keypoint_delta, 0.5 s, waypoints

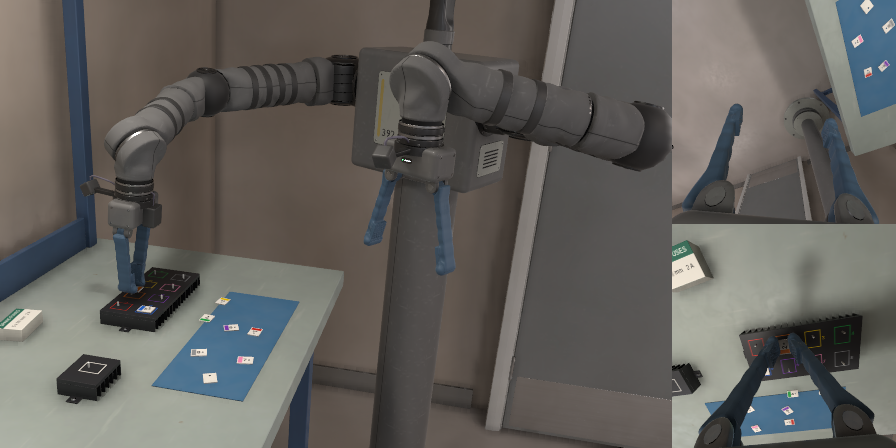R -333 503 1079, -7 100 1, 19 0 98, 14. L 128 346 905, 0 100 0, -69 0 72, 124. Camera 1404, 2 32 95, 100 -6 0

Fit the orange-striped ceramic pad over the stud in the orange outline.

R500506500501499504499499495 L500500500
